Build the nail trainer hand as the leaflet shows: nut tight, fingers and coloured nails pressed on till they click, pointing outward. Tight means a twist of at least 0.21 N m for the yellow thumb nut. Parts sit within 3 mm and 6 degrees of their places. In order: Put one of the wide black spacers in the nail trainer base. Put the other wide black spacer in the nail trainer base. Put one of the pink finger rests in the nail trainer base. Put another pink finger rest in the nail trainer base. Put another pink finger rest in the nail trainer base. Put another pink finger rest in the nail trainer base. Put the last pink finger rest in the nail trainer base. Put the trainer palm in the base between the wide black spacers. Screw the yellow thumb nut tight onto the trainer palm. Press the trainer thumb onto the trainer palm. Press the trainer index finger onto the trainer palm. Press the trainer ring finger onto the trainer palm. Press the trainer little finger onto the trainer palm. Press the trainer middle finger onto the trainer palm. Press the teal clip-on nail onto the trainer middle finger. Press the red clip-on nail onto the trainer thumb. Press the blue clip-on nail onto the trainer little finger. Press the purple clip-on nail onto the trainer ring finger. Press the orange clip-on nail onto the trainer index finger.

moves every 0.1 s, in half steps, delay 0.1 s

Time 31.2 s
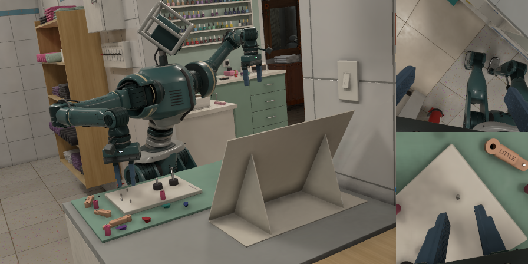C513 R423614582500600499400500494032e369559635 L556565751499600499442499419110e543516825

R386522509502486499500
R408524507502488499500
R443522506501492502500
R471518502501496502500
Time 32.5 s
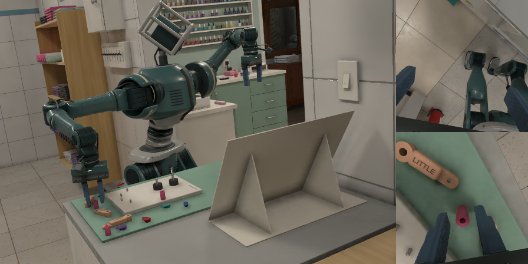C513 R402627583500600500401500485032e362559645 L556565751499600499442499419110e543516825

hold
hold
R500500500498500501468
Re499506502
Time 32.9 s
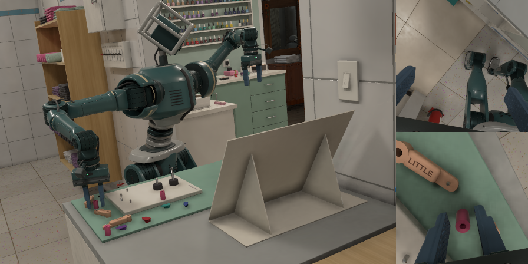C513 R402629583500600500401500485026e362559645 L556565751499600499442499419110e543516825

R498500501500500500500
hold
hold
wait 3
R500486500
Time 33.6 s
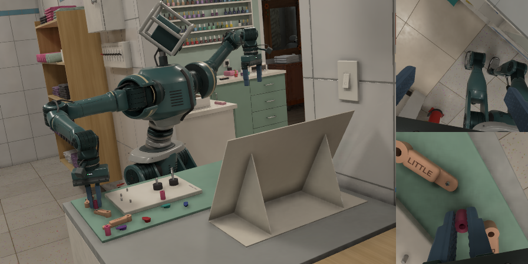C513 R402629583500600500401500485014e362560646 L556565751499600499441499419110e543516825

R504472499
R520454498
R542442494
R572450490e526502461
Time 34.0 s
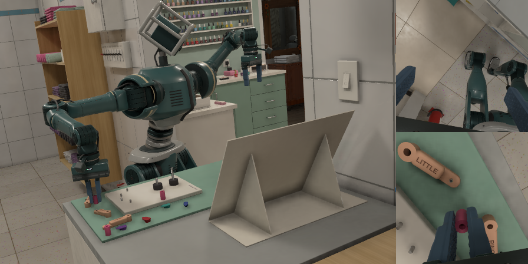C513 R405621583500600500401500485014e363559644 L556565751499600499441499419110e543516825

R594466488e539504445
R598480487
R586490488
R560502491
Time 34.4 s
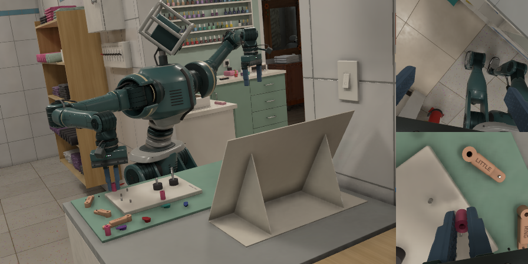C513 R424614580500600500401500485014e372558632 L556565751499600500442499419110e543516825

R534510495
R514510498
hold
hold
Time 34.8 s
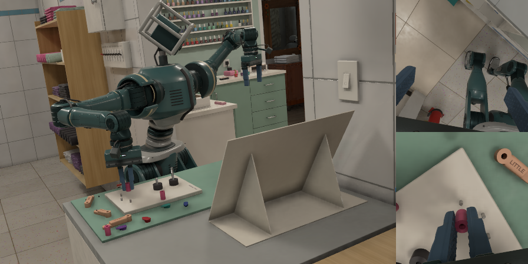C513 R431616580500600500401500485014e375558630 L556565751499600500441499419110e543516825

hold
R502510499
R502522499
R499530498498500501500
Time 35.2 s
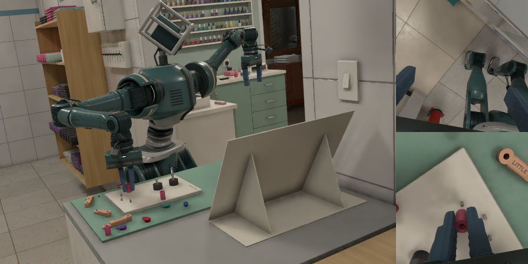C513 R431617580500600500401500485014e375558630 L556565751499600499442499419110e543516825

R499532498
R502526499
R502518499
R500514500
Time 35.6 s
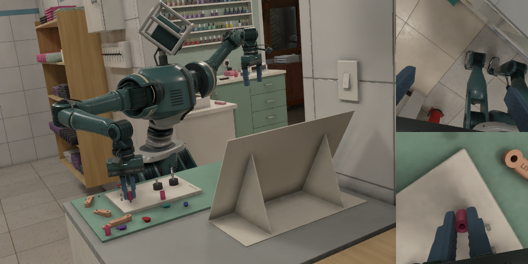C513 R431624579500600499401500485014e375558629 L556565751499600499442499419110e543516825

R500514500
R500508500
hold
hold
R500502500500500500512
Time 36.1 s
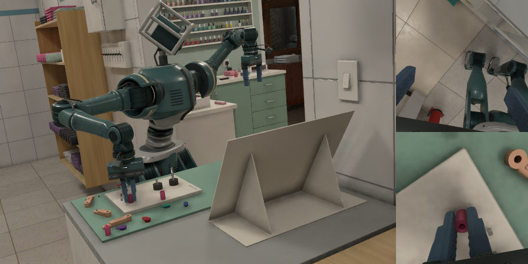C513 R431625579500600499401500485014e375558629 L556565751499600499442499419110e543516825

hold
hold
hold
R500492500
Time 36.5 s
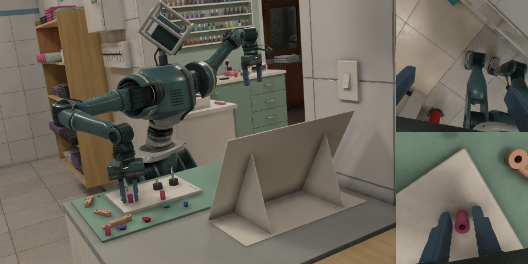C513 R431626579500600499401500485026e376558629 L556565751499600499442499419110e543516825

R500478500
R500460500
R500444500
R497442482500506500500
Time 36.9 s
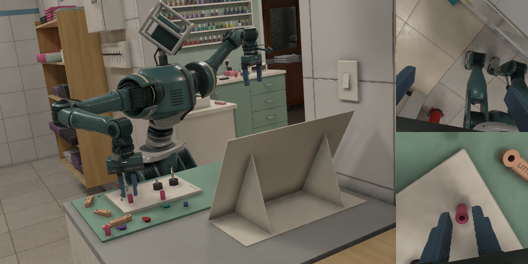C513 R431619579500600499401500485026e375557629 L556565751499600499442499419110e543516825

R490454449496516499500
R485476417494526500500
R481500397492534500500
R479514390492536500506
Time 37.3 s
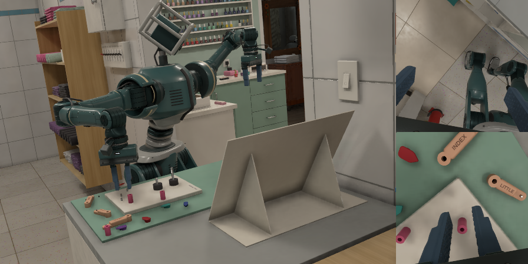C513 R429612563500600495400500503026e381557624 L556565751499600499442499419110e543516825

R479520388490536501500
R478522392490536503500
R480524400490532503500
R484524421490526503500e572500467 Le500500500
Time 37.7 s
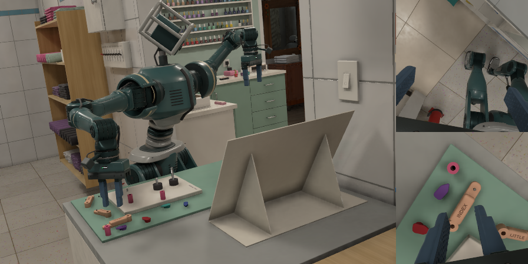C513 R424616540497599490404500529032e396558615 L556565751499600499442499419110e543516825

R490522449492516502500
R494514473496508501500
R497510490498504501500
hold
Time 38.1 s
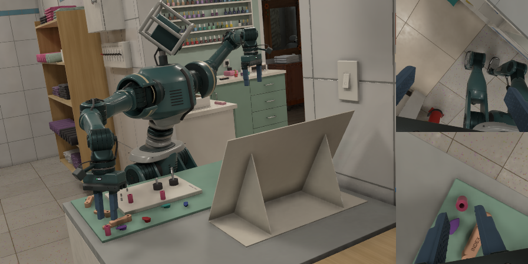C513 R423620533495599487407500536032e404558612 L556565751499600499441499419110e543516825

hold
hold
R499508496
R496518495
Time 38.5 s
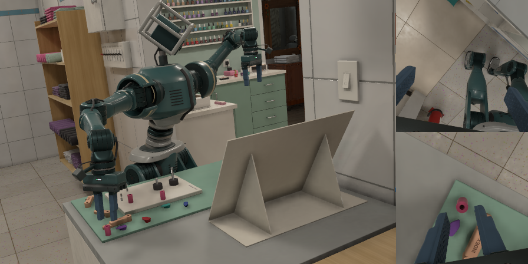C513 R423620533495599487407500537032e404558612 L556565751499600499442499419110e543516825

R496530495
R496534495
R496530495
R499522496
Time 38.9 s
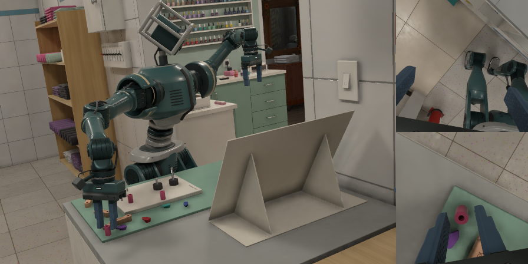C513 R422627531495599487407500537032e407561611 L556565751499600499441499419110e543516825

R499512498
hold
hold
R500498500500500500468
hold
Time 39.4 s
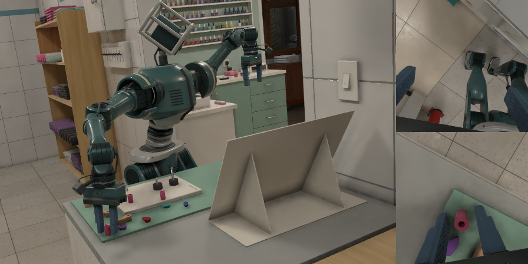C513 R422628531495599487407500537031e408561611 L556565751499600499442499419110e543516825

R500500500
hold
hold
hold
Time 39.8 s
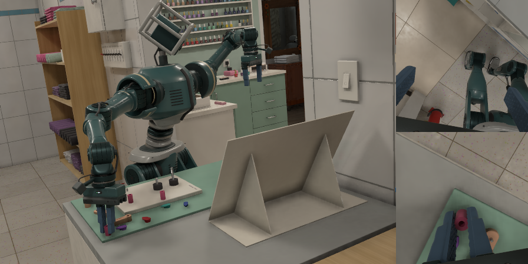C513 R422628531495599487407500537014e408561611 L556565751499600499442499419110e543516825

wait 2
R501484502
R500466506
R500458531500508500500
R504460557500516500500
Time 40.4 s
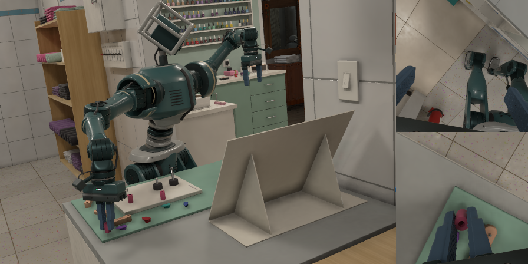C513 R422624532495599487407500537014e402559613 L556565751499600500442499419110e543516825

R503464576500522500500
R504474595502526499500
R504482611502530499500
R505482621502534499500
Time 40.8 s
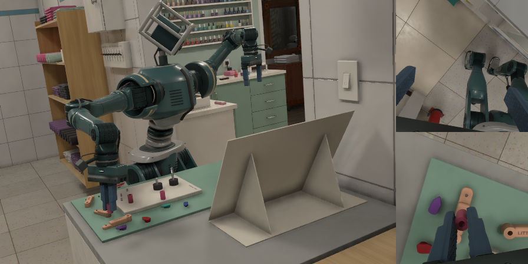C513 R423617551493599487415501553014e383557622 L556565751499600500442499419110e543516825

R504482626502536499500
R504488624502534501500e446506553
R504496611502530501500e457508545
R503508578502522499500e473508530
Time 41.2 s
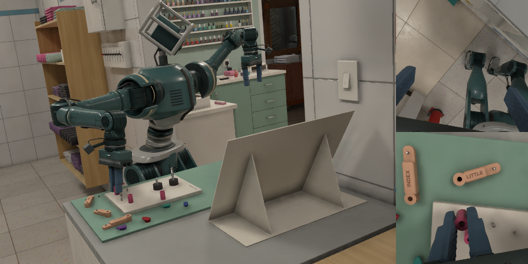C513 R423613577490599489431501572014e371558633 L556565751499600500442499419110e543516825

R503514547502514499500
R502512522
hold
hold
